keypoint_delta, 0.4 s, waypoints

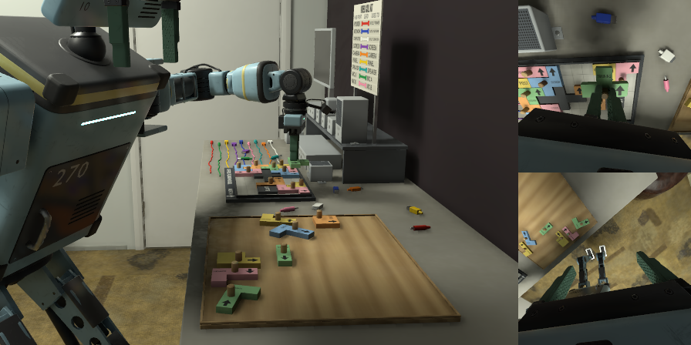R -150 31 770, 0 100 0, -37 0 -93, 110. L 100 336 1539, -1 100 0, -20 0 -98, 12. Base. Camera 444, 0 24 97, 100 0 0

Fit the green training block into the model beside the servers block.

R500499500500500500500500500 L488531539504501511499501488 B500500500
